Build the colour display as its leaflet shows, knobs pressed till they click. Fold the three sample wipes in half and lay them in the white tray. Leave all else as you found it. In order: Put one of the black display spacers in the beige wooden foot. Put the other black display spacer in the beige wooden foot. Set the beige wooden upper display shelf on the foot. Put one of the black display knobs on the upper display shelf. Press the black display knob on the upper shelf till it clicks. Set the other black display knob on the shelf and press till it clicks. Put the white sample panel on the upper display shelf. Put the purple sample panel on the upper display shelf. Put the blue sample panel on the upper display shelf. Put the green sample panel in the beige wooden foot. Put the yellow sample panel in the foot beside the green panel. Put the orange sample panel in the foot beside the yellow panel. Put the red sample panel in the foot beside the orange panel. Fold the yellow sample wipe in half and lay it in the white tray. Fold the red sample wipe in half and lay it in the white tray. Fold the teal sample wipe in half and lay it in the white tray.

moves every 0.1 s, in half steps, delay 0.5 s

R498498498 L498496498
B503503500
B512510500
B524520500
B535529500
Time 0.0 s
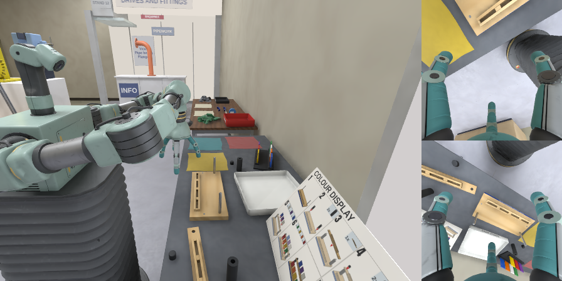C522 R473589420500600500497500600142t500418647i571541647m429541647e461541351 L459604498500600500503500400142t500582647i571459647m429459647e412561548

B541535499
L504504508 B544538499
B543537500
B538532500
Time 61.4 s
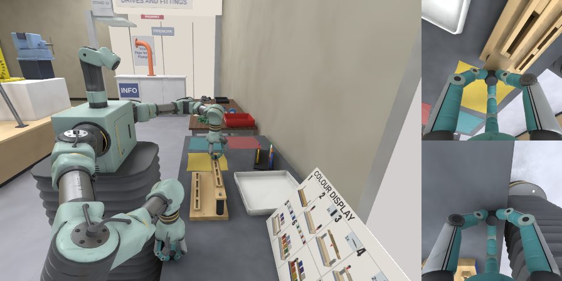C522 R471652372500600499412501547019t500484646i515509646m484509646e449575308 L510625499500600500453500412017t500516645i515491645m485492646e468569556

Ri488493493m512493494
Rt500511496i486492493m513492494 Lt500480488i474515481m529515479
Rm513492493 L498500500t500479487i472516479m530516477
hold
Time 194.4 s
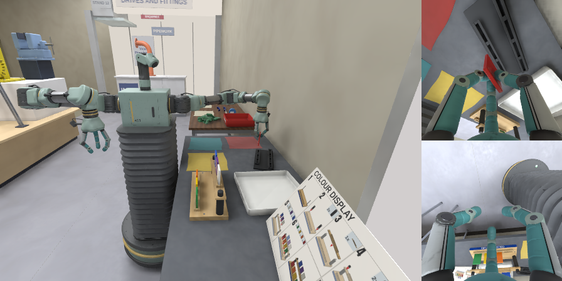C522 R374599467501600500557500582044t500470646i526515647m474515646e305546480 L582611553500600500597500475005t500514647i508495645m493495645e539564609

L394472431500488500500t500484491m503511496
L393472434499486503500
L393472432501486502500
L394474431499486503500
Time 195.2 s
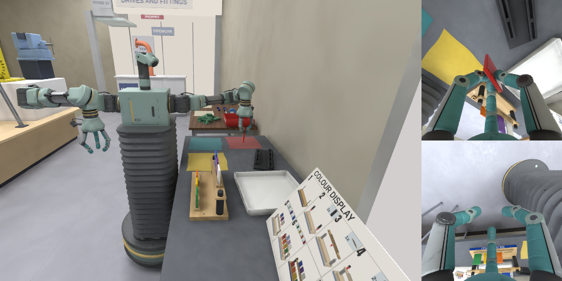C522 R374600467500600500557500582044t500470646i526515647m474515646e305545480 L551599532500600500599499487005t500514647i508495645m493495645e544562600

L392488430501492497500
L392492430501494497500
L392494430501494497500
L392496430501494497500
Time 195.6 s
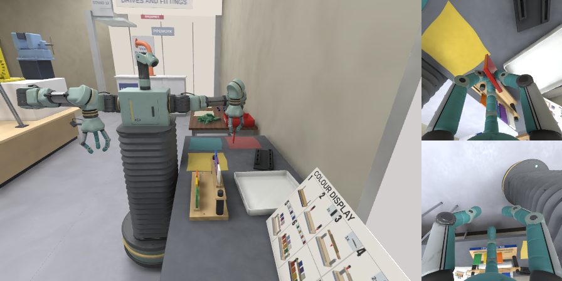C522 R374600467501600500557500582044t500470646i526515647m474515646e305545480 L535596520501600500600499494005t500514647i508495645m493495645e549563586

L392496430501494497500
L392496430501494497500
L392500430498494496500
L395514433498492496500
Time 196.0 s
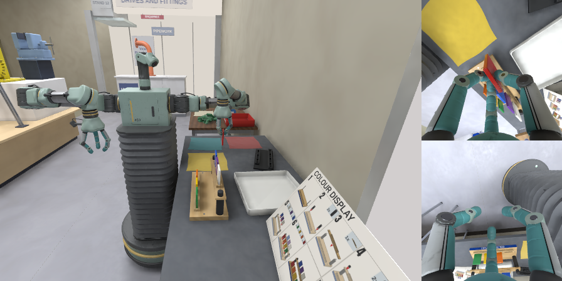C522 R374600466501600500557500582044t500470646i526515647m474515646e305545480 L518594509502600501600498498005t500514647i508495645m493495645e552562566

L405534440
L427564456501496497500
L452592471
L475610487500498500500
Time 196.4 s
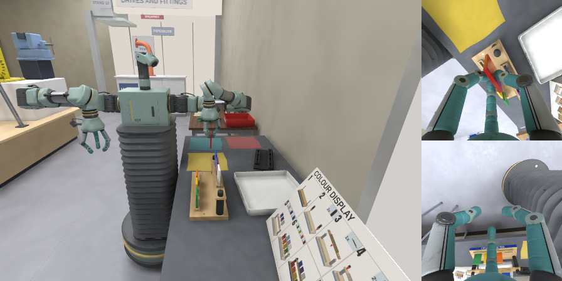C522 R374600466500600500557500582044t500470646i526515647m474515646e305545480 L501594497504600501600496501005t500514647i508495645m493495645e550561541

L489618496
L496612502
L499600503
L499578503
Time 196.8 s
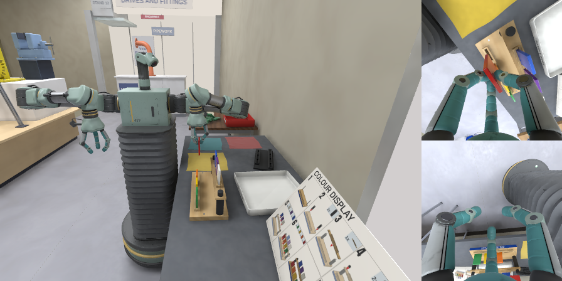C522 R374600466501600500557500582044t500470646i526515647m474515646e305545480 L487601488506600502600494504005t500514647i508495645m493495645e543563520

L499558503
L499534503
hold
hold
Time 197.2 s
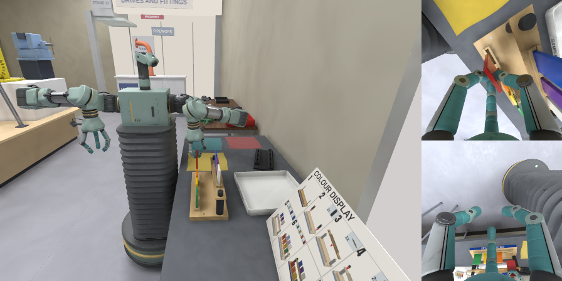C522 R374599467501600500557500582044t500470646i526515647m474515646e305545480 L486619486506600502600494505005t500514647i508495645m493495645e542574518

hold
hold
hold
L499500503
